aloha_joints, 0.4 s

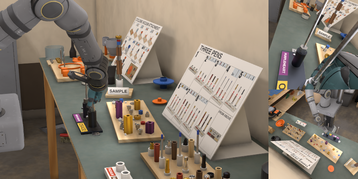R joints 27 50 46 114 28 16 -73, 417 218 858, -25 20 -95, 57 82 3, 5, tips 14 26 90, 15 50 92, 5 37 57. Torso joints 578. Base. Camera 144 -1222 1339, 27 92 -28, 96 -29 -1
[0.479, 0.875, 0.803, 1.989, 0.481, 0.275, -1.269, 0.06, 0.014, 0.026, 0.090, 0.015, 0.050, 0.092, 0.005, 0.037, 0.057, 0.578, 0.000, 0.000, 0.000]

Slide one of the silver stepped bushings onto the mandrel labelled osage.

[0.477, 0.876, 0.803, 1.988, 0.481, 0.273, -1.269, 0.09, 0.015, 0.023, 0.091, 0.015, 0.051, 0.092, 0.005, 0.037, 0.057, 0.578, 0.000, 0.000, 0.000]
